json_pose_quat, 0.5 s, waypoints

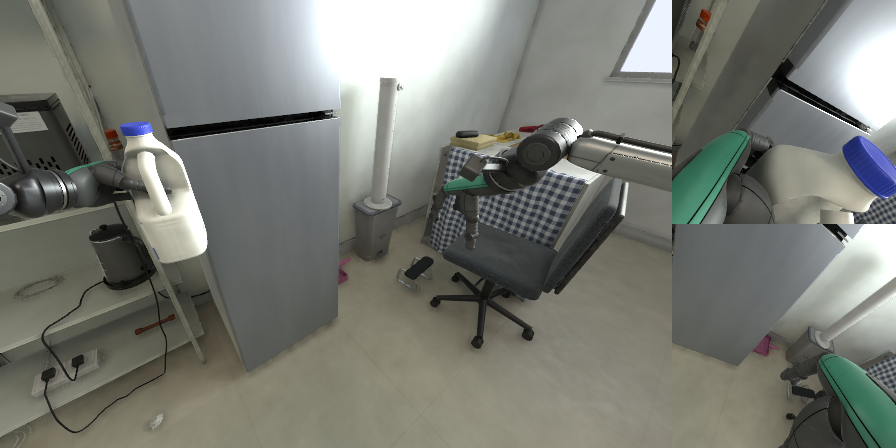R 599 -229 416, 1 -1 -100, 94 34 0, 91, tips 15 -7 124, 24 98 127, 6 100 125, -10 40 66, -21 39 59. L 628 337 511, 50 -82 -29, -84 -54 8, 61, tips 5 -5 123, 21 -79 125, 4 -82 126, -13 -86 121, -27 -89 109. Base. Head 0 24. Camera 157 3 703, 85 0 -53, 0 -100 0
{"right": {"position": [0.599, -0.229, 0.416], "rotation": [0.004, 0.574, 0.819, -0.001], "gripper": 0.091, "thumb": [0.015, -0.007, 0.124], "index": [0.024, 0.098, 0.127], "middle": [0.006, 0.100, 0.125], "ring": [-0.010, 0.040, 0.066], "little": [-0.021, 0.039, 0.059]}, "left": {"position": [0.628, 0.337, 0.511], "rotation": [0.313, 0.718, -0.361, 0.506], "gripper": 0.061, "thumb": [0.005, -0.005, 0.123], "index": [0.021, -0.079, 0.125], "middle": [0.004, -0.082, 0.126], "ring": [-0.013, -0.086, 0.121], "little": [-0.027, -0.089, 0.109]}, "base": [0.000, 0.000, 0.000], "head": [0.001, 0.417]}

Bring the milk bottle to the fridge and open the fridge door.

{"right": {"position": [0.599, -0.232, 0.416], "rotation": [0.004, 0.574, 0.819, 0.002], "gripper": 0.092, "index": [0.024, 0.103, 0.125]}, "left": {"position": [0.627, 0.334, 0.514], "rotation": [0.315, 0.720, -0.360, 0.504], "gripper": 0.046, "thumb": [0.015, -0.050, 0.115], "index": [0.020, -0.055, 0.120], "middle": [0.005, -0.065, 0.121], "ring": [-0.013, -0.081, 0.121], "little": [-0.027, -0.087, 0.110]}, "base": [-0.002, 0.008, 0.046]}
